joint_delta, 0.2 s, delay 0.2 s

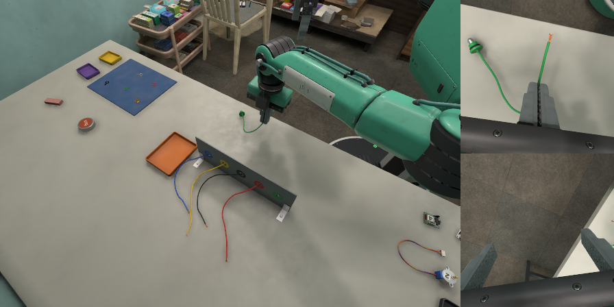R joints 107 31 -86 100 -73 99 -109, 547 -97 226, 0 0 -100, 0 100 0, 110. L joints 100 30 -103 89 99 -82 114, 644 137 68, 1 -1 -100, -84 54 -1, 2. Torso joints 507. Camera 728 624 589, 3 -56 -82, -100 -3 -1

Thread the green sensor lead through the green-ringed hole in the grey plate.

R500500500499500500500500 L528553532537517447072498
